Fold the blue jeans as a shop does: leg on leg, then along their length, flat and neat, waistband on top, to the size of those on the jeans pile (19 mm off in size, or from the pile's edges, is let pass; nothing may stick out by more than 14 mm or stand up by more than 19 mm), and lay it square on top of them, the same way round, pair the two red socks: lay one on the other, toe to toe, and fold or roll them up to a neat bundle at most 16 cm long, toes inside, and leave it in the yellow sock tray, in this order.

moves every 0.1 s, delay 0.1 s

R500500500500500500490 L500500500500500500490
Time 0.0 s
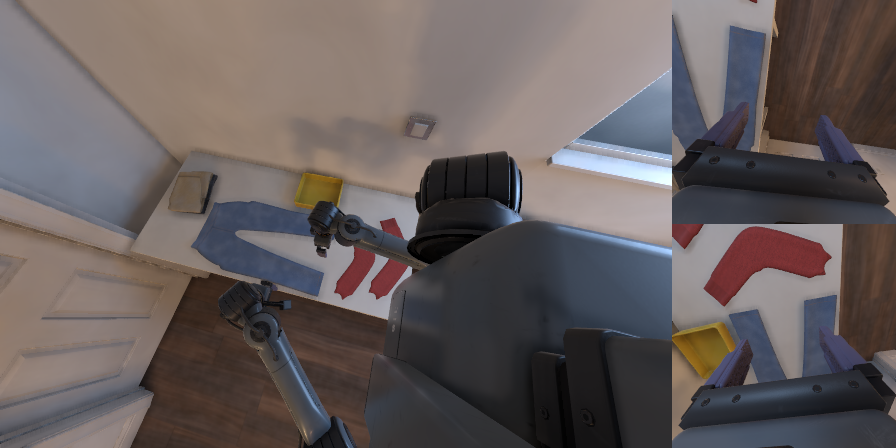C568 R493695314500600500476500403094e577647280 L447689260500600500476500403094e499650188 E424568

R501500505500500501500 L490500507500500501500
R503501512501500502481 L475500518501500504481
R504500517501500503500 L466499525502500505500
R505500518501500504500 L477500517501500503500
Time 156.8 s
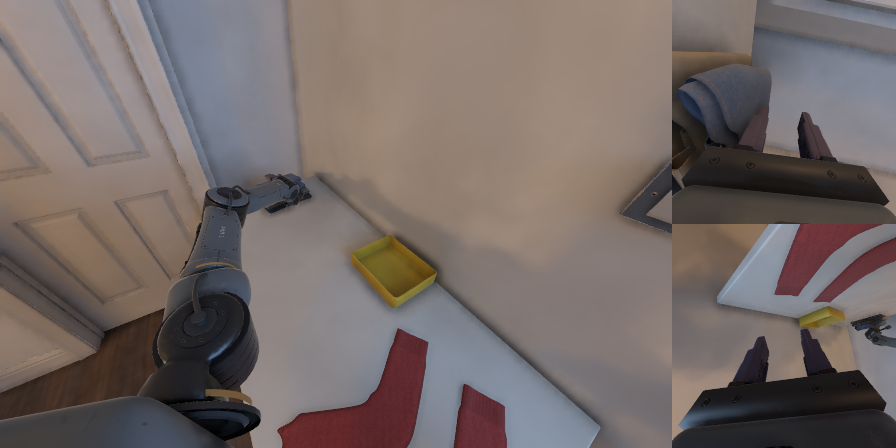C539 R580609246510557581401500513046e553578118 L424620486436512576493401509042e433579367 E580538

L499493499
L497494498
L495495496
L493496495
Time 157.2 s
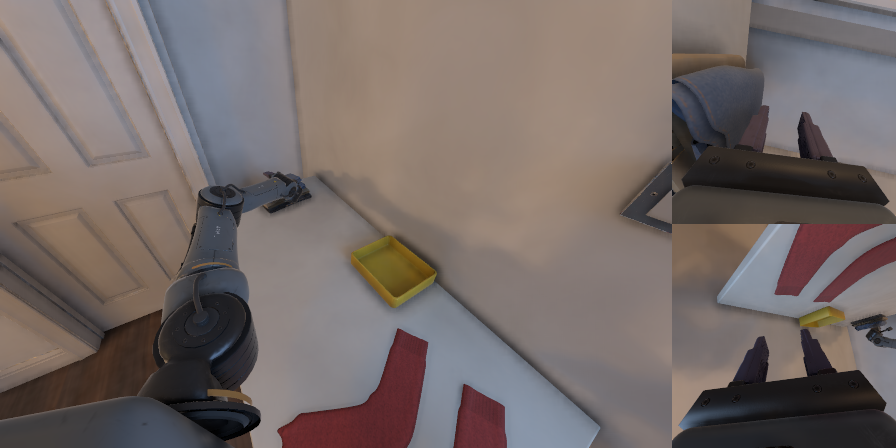C539 R580609246510557581401500513046e553578118 L423617485436512576492401509042e431578366 E580538

L492496494
L492497493
L495498496
hold
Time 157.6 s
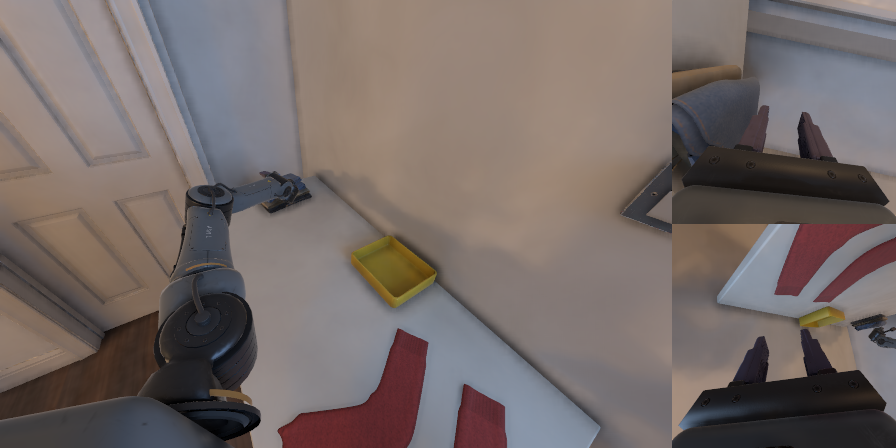C539 R580609246510557581401500513046e553578118 L420615483436511576493401509042e426576364 E580538

L501500500
hold
L500501499
L498503498
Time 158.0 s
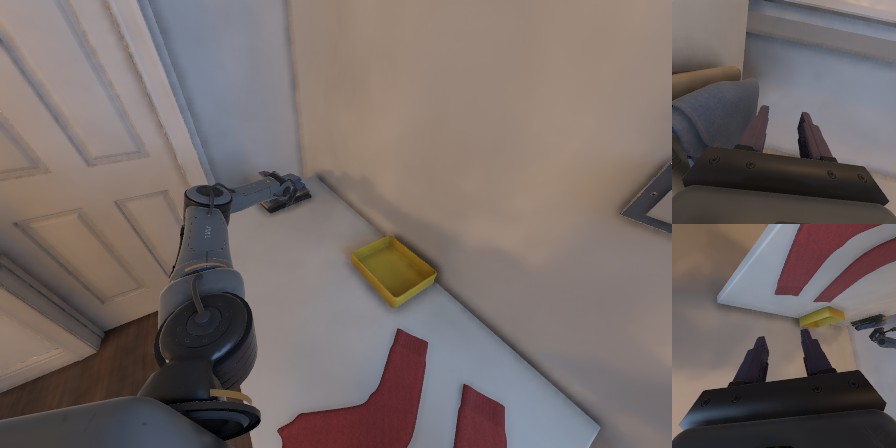C539 R580609246510557581401500513046e553578118 L420615483436511576493401509042e425576364 E580538

L496506498
L495507498
L495507497
L496507498
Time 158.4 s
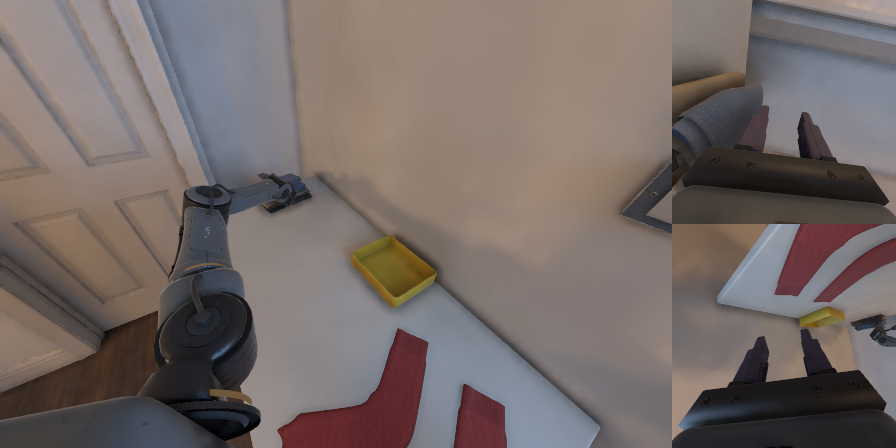C539 R580609246510557581401500513046e553578118 L418618482436511576493401509042e424576363 E580538

L497506499
L499505499
L499505499
L499506499
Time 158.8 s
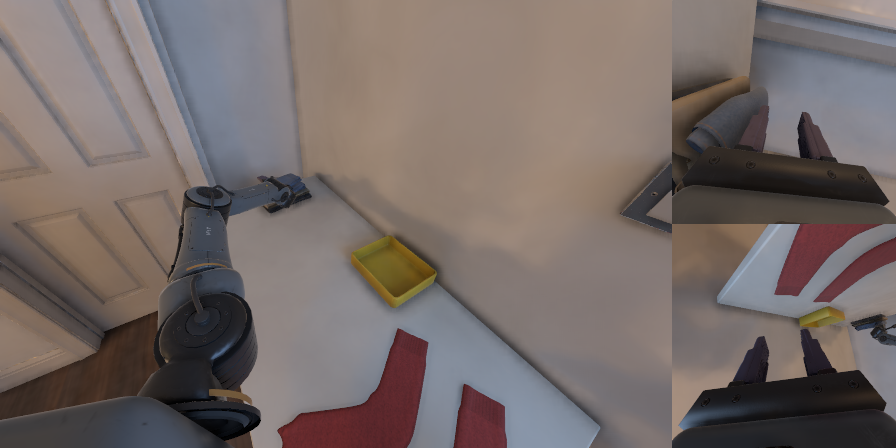C539 R580609246510557581401500513046e553578118 L417620481436511576493401509042e424577363 E580538

L499506500
L500505500
L500505499
L500505499
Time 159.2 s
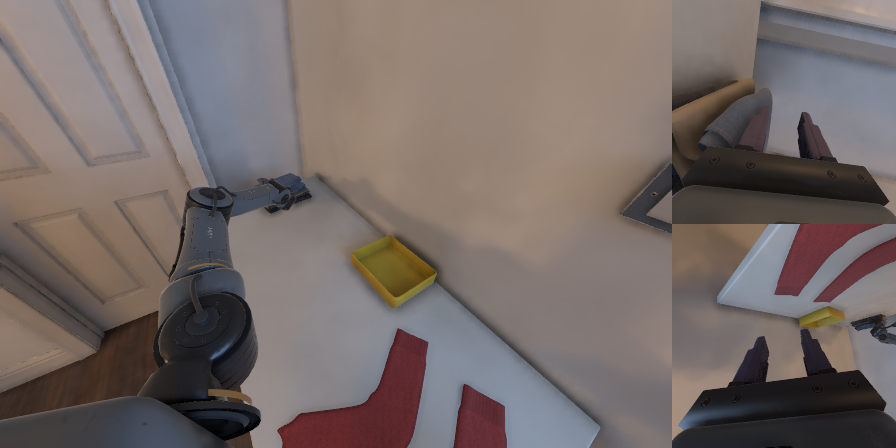C539 R580609246510557581401500513046e553578118 L416623481436511576493401508042e425577363 E580538

L500505500
L500505500
L500505499
L499505499
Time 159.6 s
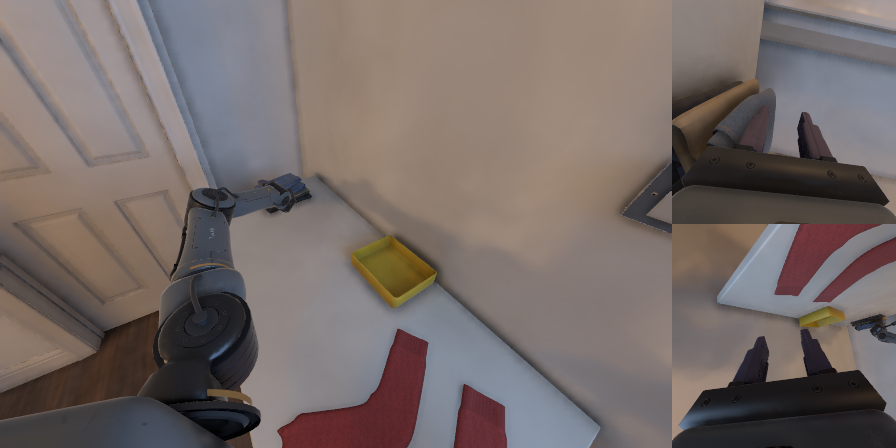C539 R580609246510557581401500513046e553578118 L417625481436511576492401508042e426578364 E580538

L499505499
L500504499
hold
hold
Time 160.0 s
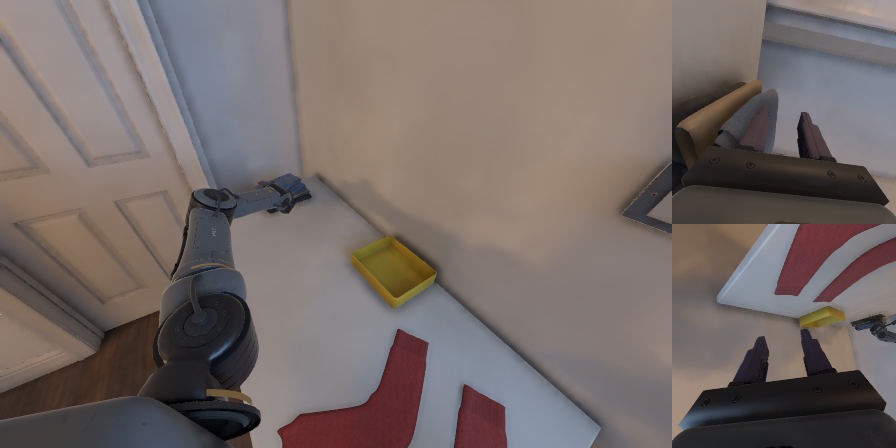C539 R580609246510557581401500513046e553578118 L416626481436511576493401508041e426578364 E580538

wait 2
L500497499
L500492499
L500489500
L501488500
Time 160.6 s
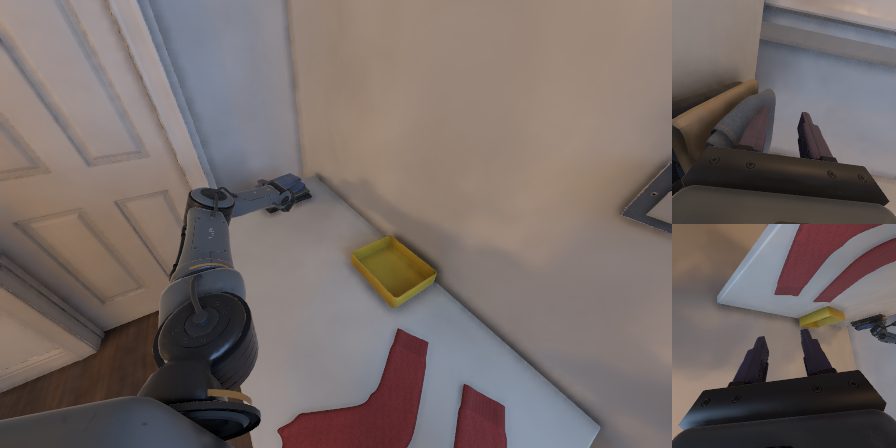C539 R580609246510557581401500513046e553578118 L416623481436511576493401509042e425578364 E580538

L501487500
L499487501500500500513
L498486502
L498484503500500500525
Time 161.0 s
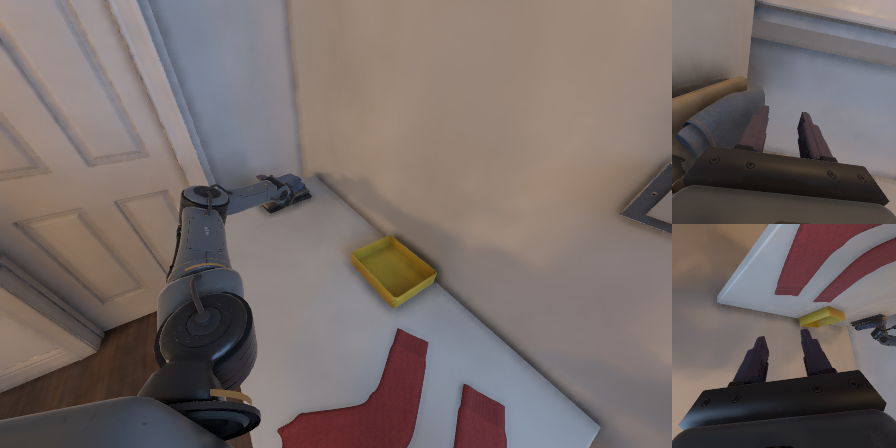C539 R580609246510557581401500513046e553578118 L416618481436512576492401509042e423576363 E580538

L496483506
L494484508500500500538
L494487510
L494490511500500500520
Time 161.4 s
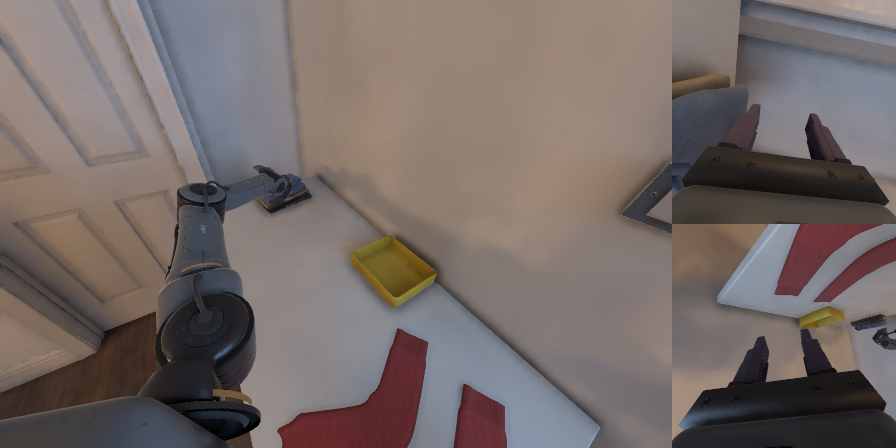C539 R580609246510557581401500513046e553578118 L414611484436512576492401509072e423574362 E580538

L493493511
L491496512500501500505
L489498514
L488499515500501500504
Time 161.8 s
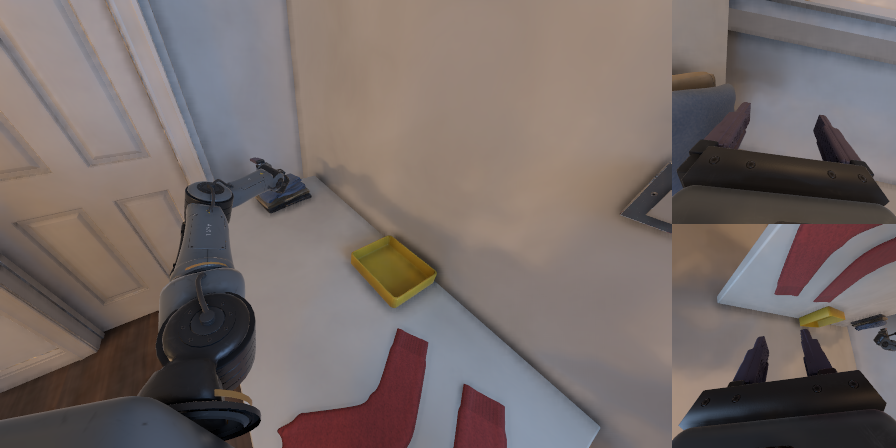C539 R580609246510557581401500513046e553578118 L411608489437512577492401509090e426574364 E580538

L487500517
L487500516
L493499510
hold
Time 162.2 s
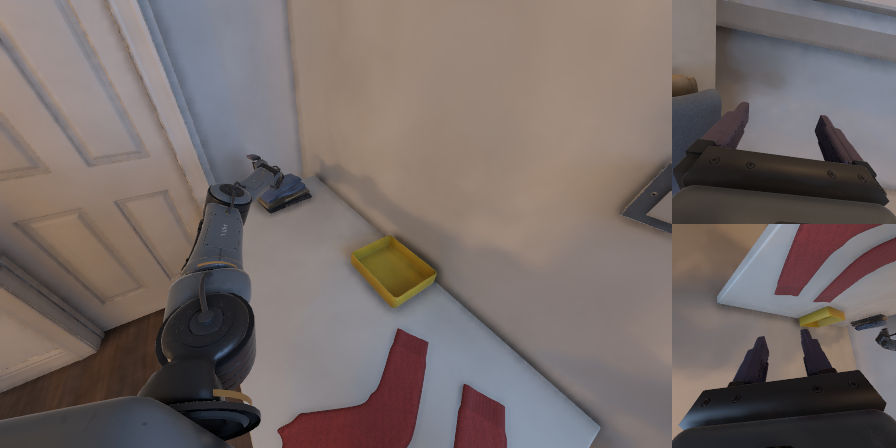C539 R580609246510557581401500513046e553578118 L405608496437512577492401509094e435577367 E580538

hold
hold
L499505500500500499500
L500509501
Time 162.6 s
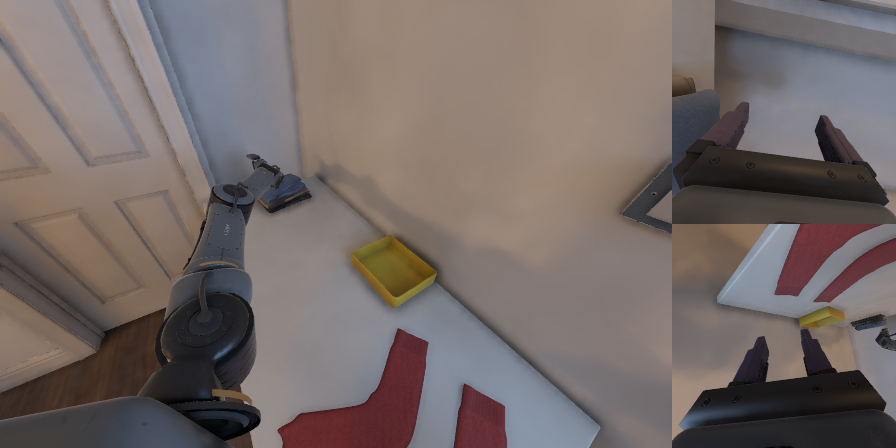C539 R580609246510557581401500513046e553578118 L405608497437512577492401509094e436577368 E580538

L501510501
L501509501
L499508501
L500507501
